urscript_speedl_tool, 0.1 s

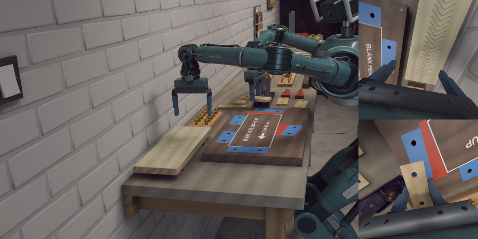R 304 440 1888, 0 100 0, -56 1 -83, 49. L 23 397 1522, 1 100 1, -95 0 30, 110. Base. Camera 523, -2 27 96, 100 6 0

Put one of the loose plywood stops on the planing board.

speedl(in_tool([0.056, 0.061, 0.023, -0.03, 0.02, -0.23]), a=5) # right
rq_move(167) # right
speedl(in_tool([0.000, 0.000, 0.000, 0.00, 0.00, 0.00]), a=5) # left
rq_move(0) # left
set_base([0.000, 0.000, 0.00])
